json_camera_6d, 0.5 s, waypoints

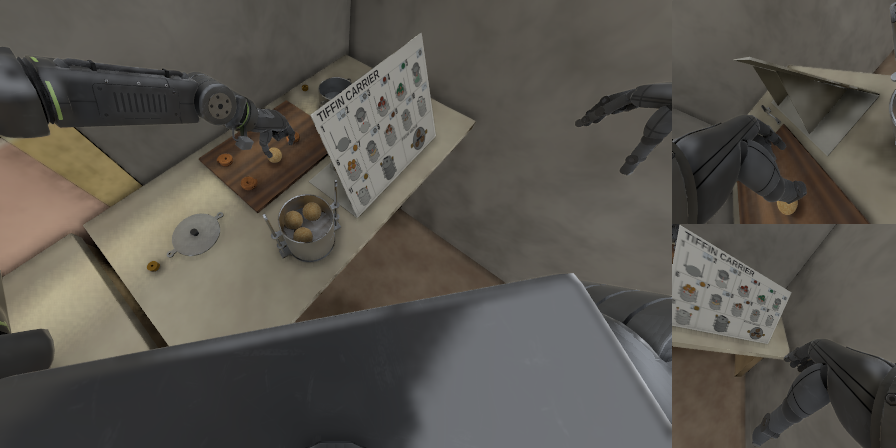R 411 -124 377, 0 46 89, -17 -88 45, 81, tips 13 -11 103, 18 89 104, 3 90 105, -11 90 102, -24 88 86. L -136 -187 603, -1 41 91, -77 57 -27, 31, tips 13 -9 104, 12 -70 105, 5 -36 62, -8 -34 56, -18 -33 50. Base. Camera 616, 0 -46 -89
{"right": {"position": [0.411, -0.124, 0.377], "rotation": [-0.985, 0.154, -0.080, -0.174, -0.875, 0.451], "gripper": 0.081, "thumb": [0.013, -0.011, 0.103], "index": [0.018, 0.089, 0.104], "middle": [0.003, 0.090, 0.105], "ring": [-0.011, 0.090, 0.102], "little": [-0.024, 0.088, 0.086]}, "left": {"position": [-0.136, -0.187, 0.603], "rotation": [0.635, 0.708, -0.310, -0.773, 0.574, -0.271], "gripper": 0.031, "thumb": [0.013, -0.009, 0.104], "index": [0.012, -0.070, 0.105], "middle": [0.005, -0.036, 0.062], "ring": [-0.008, -0.034, 0.056], "little": [-0.018, -0.033, 0.050]}, "base": [0.000, 0.000, 0.000]}

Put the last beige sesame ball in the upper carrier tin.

{"right": {"position": [0.411, -0.124, 0.377], "rotation": [-0.985, 0.155, -0.080, -0.174, -0.875, 0.451], "gripper": 0.081, "thumb": [0.013, -0.011, 0.103], "index": [0.018, 0.089, 0.104], "middle": [0.003, 0.090, 0.105], "ring": [-0.011, 0.090, 0.102], "little": [-0.024, 0.088, 0.086]}, "left": {"position": [-0.180, -0.229, 0.686], "rotation": [0.965, 0.156, -0.209, -0.234, 0.874, -0.425], "gripper": 0.032, "thumb": [0.013, -0.008, 0.104], "index": [0.012, -0.070, 0.105], "middle": [0.005, -0.036, 0.062], "ring": [-0.008, -0.034, 0.055], "little": [-0.018, -0.033, 0.050]}, "base": [0.000, 0.000, 0.000]}
